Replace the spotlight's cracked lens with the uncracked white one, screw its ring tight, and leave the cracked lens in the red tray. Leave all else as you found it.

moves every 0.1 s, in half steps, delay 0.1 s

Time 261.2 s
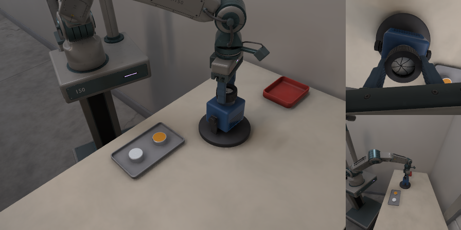C541 R528627412500600500451500413056e445543431

hold
R500496498
R500488500
R500474500
R498464502
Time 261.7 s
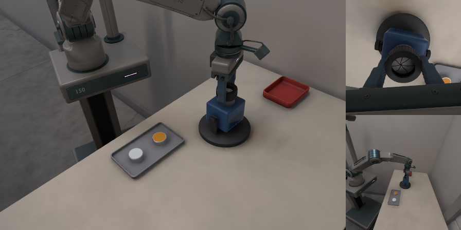C541 R528625412500600500451500413056e445543431

R497462512500504500500
R497468527500508500500
R494482549500514500500
R490500568500520500500
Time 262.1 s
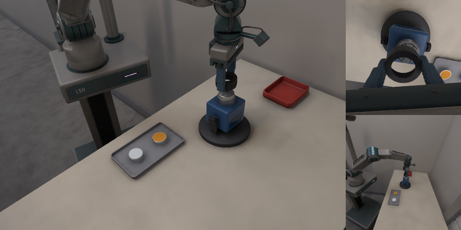C541 R527618417500600500446500416056e443537435

R488522582500524500500
R487540588502526500500
R486558582502524500500
R487570574502522500500
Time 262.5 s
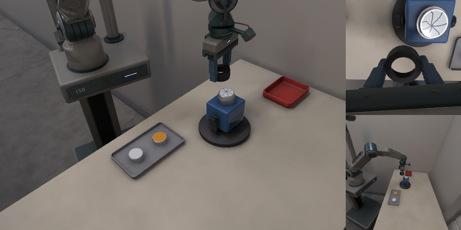C541 R525626435500600500431500427056e443532441

R488578568500520500500
R488580566500518500500
R489582558500516500500
R490580548500514500500
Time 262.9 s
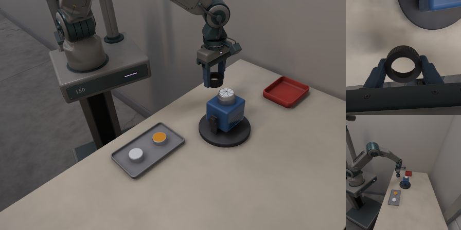C541 R522643450500600500422500438056e450534444

R494572533502510500500
R496560521500506500500
R497546510500504500500
R499530504
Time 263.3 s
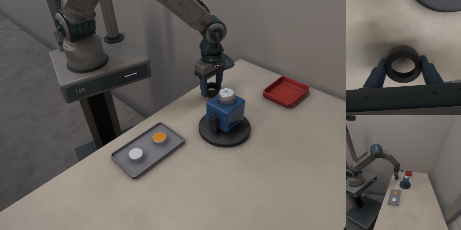C541 R522657455500600500418500442056e457539445

R500518500
R500508500500500498516
R500502500
hold
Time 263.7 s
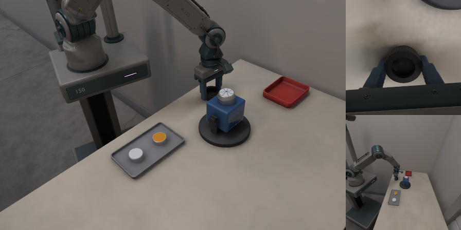C541 R521659455500600500418500443056e458540445

hold
hold
hold
hold
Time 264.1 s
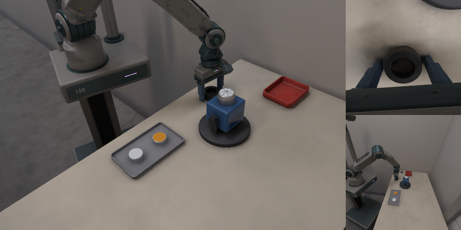C541 R521659455500600500418500443072e458540444

hold
R500492500
R500482500
R500466496498500500500
R501454492496500499497
R502444484489502493500
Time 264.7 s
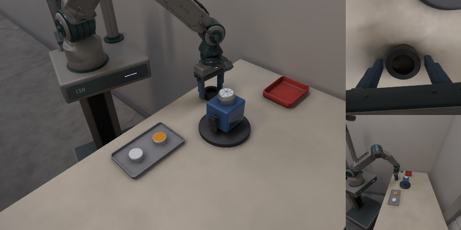C541 R521654454500600499418500442072e455536446

R505440473483504490500
R507440461476506487500
R508442453472508483500
R508442449470508482500
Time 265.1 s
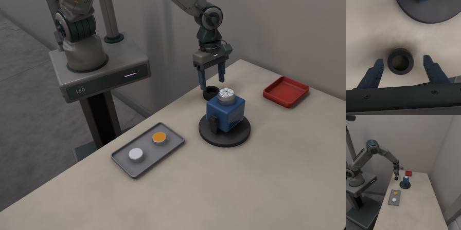C541 R522643449507599487417499445069e450529452

R506444449467506480500
R506448447467508480500
R506452449468508482500
R508456449468508482500e492484533
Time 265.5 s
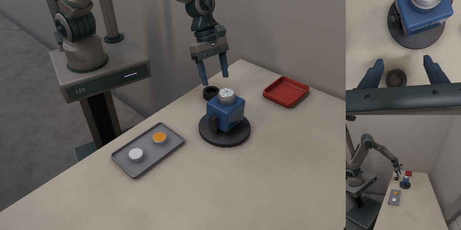C541 R524630436520590460413498451069e445519466

R506462449467508480500
R506464447467508480500
R504466449468508482500
R505468455470508484500
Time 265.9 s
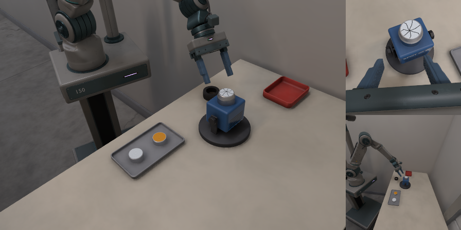C541 R525622425528574439410498456069e445517471

R504472463474506485500
R503480473482504488500
R502488484489502491500
R499494492
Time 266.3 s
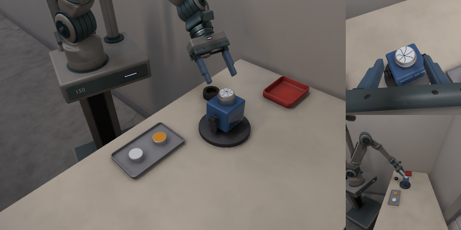C541 R525617418532560427408500460069e446517472

hold
hold
hold
R501504496500500500497
R503510492
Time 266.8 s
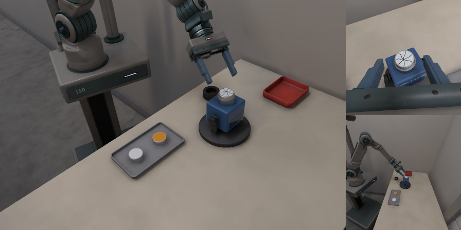C541 R525616417533558425408500460069e446518471

R506518483500500500497
R509526479500500500493
R511528476
R511526476
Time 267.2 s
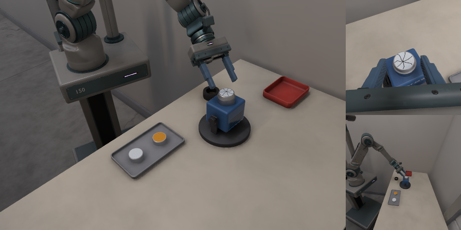C541 R527620414532558425408500460059e449520469

R508518481
R504512487
R501506494
hold
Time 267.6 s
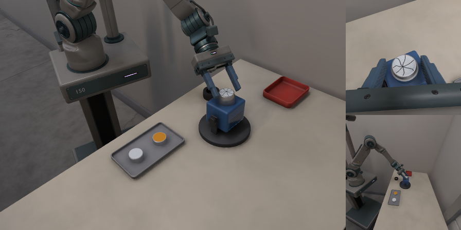C541 R528624410532558425408500460059e452523466

hold
R498500500500500500479
hold
hold
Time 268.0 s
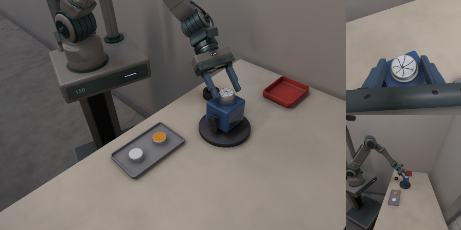C541 R528624409533558425408500460055e452523465

hold
hold
R500498500500500500496
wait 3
R500496500
R500490502
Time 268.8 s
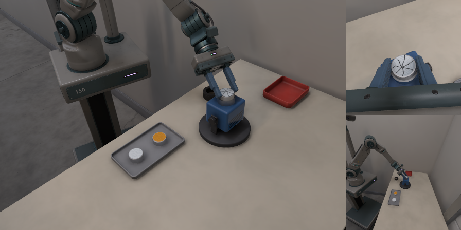C541 R528624409532558425408500460042e452523465

R502480502
R507472505498498500500
R522470513498492500500
R539474523498486500500
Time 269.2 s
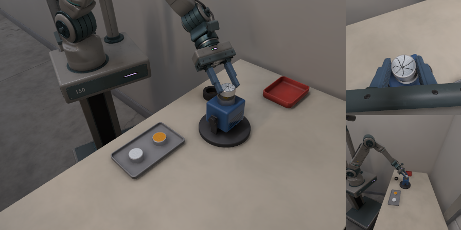C541 R530620410533558425409500459042e451522467

R563486537498478498500
R581502551496472497500
R590516557496468497500
R592526561498466498500
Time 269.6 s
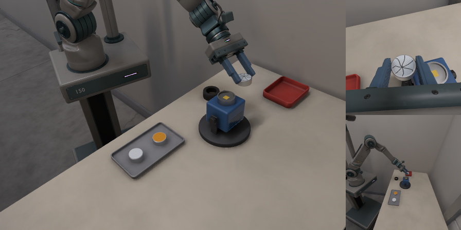C541 R544618419546555431417500444042e453523468

R590534561500466498500
R588540562500468498500
R584546562500468500500
R582550560500468502500
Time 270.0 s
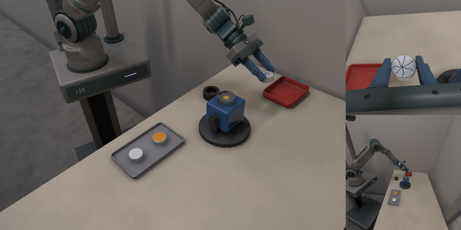C541 R564626432562555444433500426042e463530466

R578556559502468502500
R576560557502470502500
R567556552502472502500
R556548546502476502500
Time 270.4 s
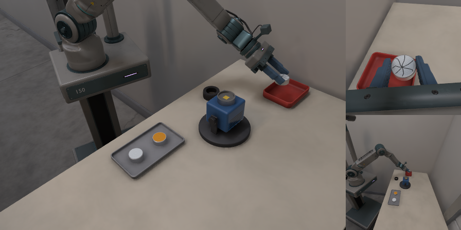C541 R581638444572557460452500412042e474542464

R538534532500482502500
R523520519500490502500
R509508509
R502502502500498500500
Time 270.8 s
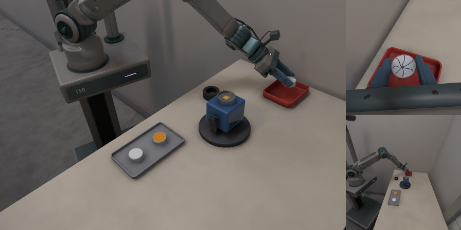C541 R589645450575558469462500408042e480551464

hold
hold
R498506500
R498514500
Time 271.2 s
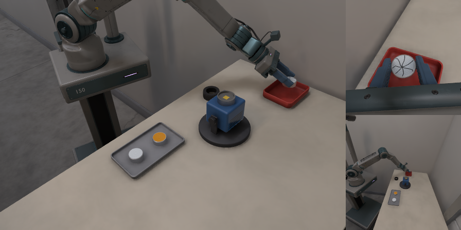C541 R589645450575558469462499407042e480551463

R498526498
R498534498
R498536498
R498530500
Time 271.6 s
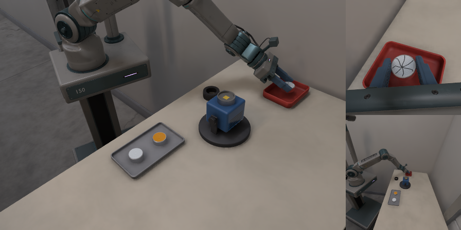C541 R589651450575558469462499407042e481555462

R498520500
R498510500500500500515
R498504500
hold
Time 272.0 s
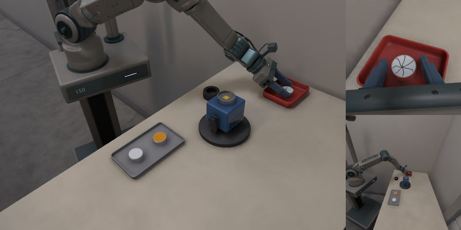C541 R588655450575558469462499407057e482558460

hold
R500500500
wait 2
R498492500
R494482501
R488468499500502500500
R479456496500504500507
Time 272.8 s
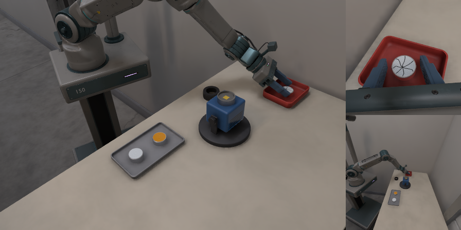C541 R588654450575558469462499407057e482557460

R464446486502510500500
R448442474502516502510e460440503
R435442462500520502500e454436506
R426444453500524502500
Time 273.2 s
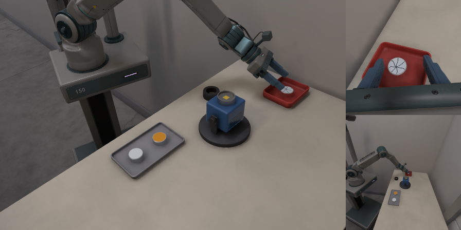C541 R580643447573559464456500410068e475546462

R421444449502528502500
R419446447502528502500
R417450446500528502500
R415452446500528504500
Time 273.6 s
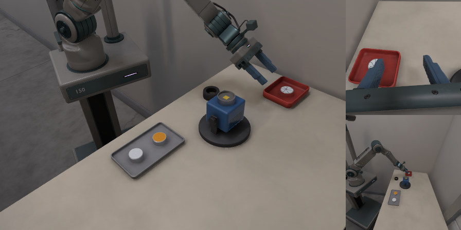C541 R561629436563560450438500422068e461529466

R413456446502528502500
R411462444502530502500
R408472443500530502500
R407480447500530502500
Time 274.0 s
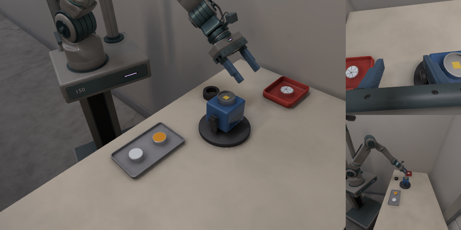C541 R542620425550561439423500437068e450520469

R405488445500530500500
R403496445500528500500
R401504448500528500500
R403508449500530500500
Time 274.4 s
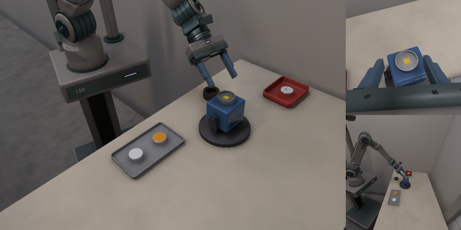C541 R523618415538561430412500452068e444516470

R406518453500528500500
R406532455500526500500
R408542459500526500500
R413550462500524502500
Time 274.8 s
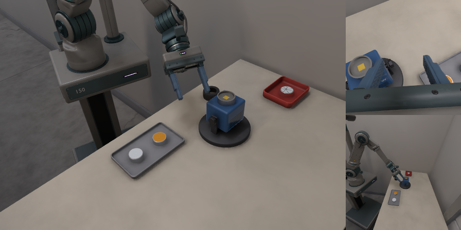C541 R502622405523561424404501471068e440515469

R413554464498524502500
R411556465498524500500
R409556467498524500500
R412556471498524500500
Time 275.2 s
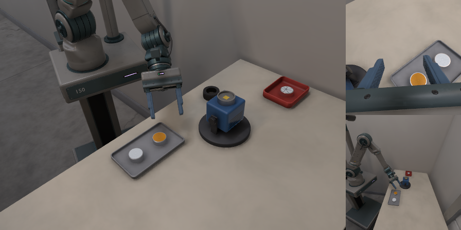C541 R480635397507560420400500491068e442520459

R420550476498522500500
R431542480500518500500
R450530486500514500500
R469518492500508500500
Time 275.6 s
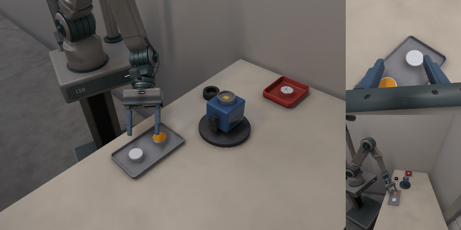C541 R465644393496559420400500505068e444525453

R486508498500504500500
hold
R500500500
hold
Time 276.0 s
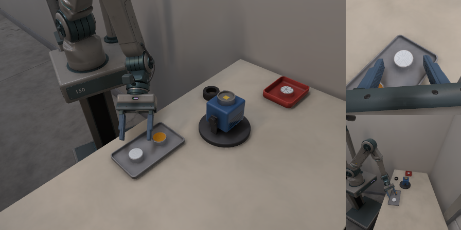C541 R461647392493559420400500509068e444526450

hold
R500504496
R499508490500500500495
R500516482
R499524478500500500492
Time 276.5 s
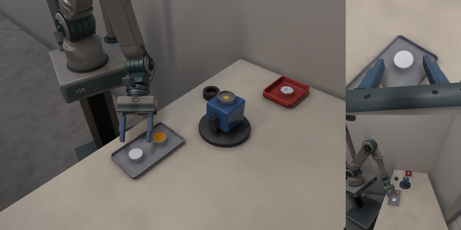C541 R461648390492559420400500509063e445528448

R499526474
R499524476
R500518482
R499514488
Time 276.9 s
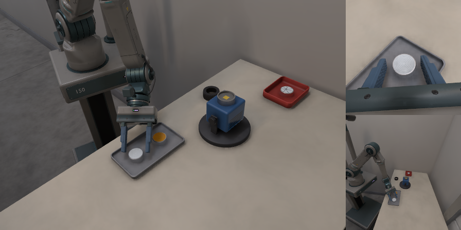C541 R461653385492559420400500509059e446532444

hold
hold
hold
R500500500500500500477
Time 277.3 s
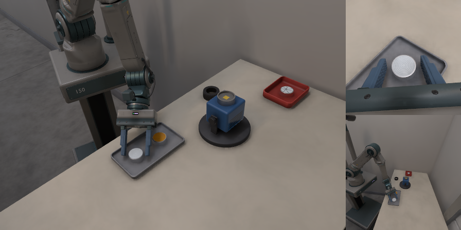C541 R460654384492559420400500509059e447533442

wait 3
R500500500500500500494
hold
hold
R500494500
R502484500
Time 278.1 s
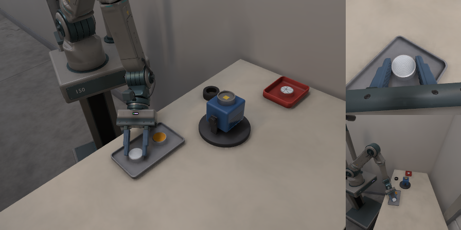C541 R460654384492559420400500509042e447533443

R506472503
R515460506500496500500
R532450512502492500500
R548444516502490500500
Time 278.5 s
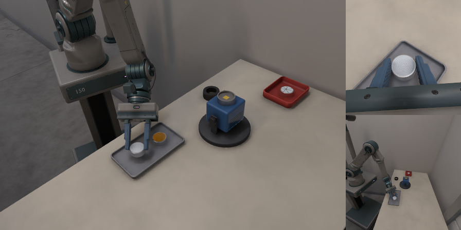C541 R464646385495560420400500506042e444527449

R567444522502488500500
R580446528504484500500
R583446532504482500500
R583444534502482500500
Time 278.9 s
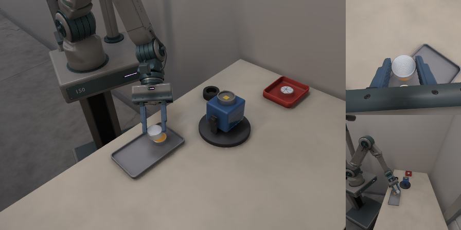C541 R480634390504562422400500495042e442520459

R585448536502482502500
R587452538500482500500
R585456538500480500500
R585460540498480500500
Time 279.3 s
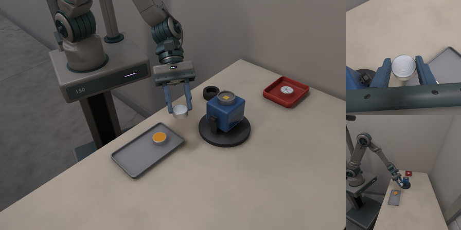C541 R499624398514562423402500482042e442517466

R588464544498480498500
R588470544498480498500
R584480540496482499500
R575494535496482499500
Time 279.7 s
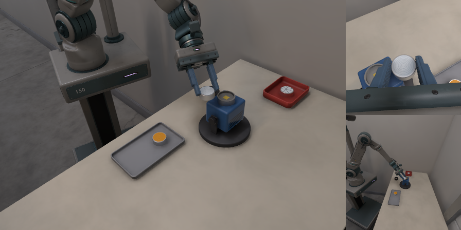C541 R518617407525561425405500468042e445517469

R559508525496486499500
R540516513498490498500
R523514503
R508510497
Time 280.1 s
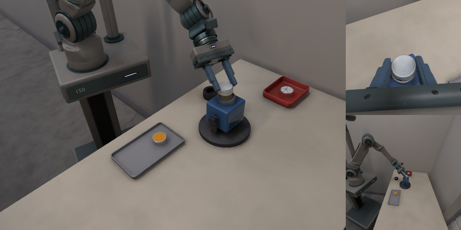C541 R528620410532559426408500461042e450521468

R501504496
hold
hold
hold
R498504500509500505500
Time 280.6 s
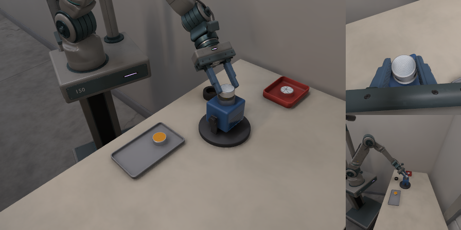C541 R528621409532559426408500461042e451521468

R498510500515500508500
R500510500515500506500
R500510500508500503500
R500508498
